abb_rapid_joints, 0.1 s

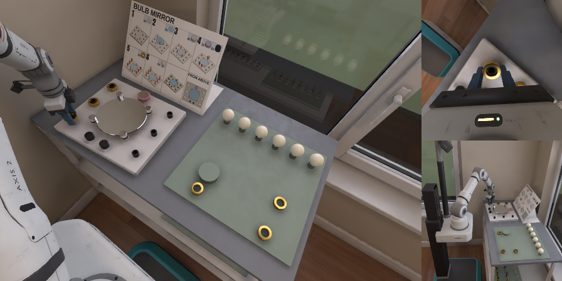R joints -61 52 84 0 43 100, 365 541 47, 0 0 -100, 64 77 0, 39. Torso joints 480. Base. Camera 205 -106 671, 50 26 -82, 56 -82 8
MoveAbsJ [-60.6,52.3,84.5,0.0,43.0,100.3], vmax, fine, tool0;
g_MoveTo 38.9;
Set_torso [480.0];
Set_base [0.0,0.0,0.0];

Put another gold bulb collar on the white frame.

MoveAbsJ [-60.6,53.0,84.4,0.0,42.3,100.2], vmax, fine, tool0;
g_MoveTo 0.0;
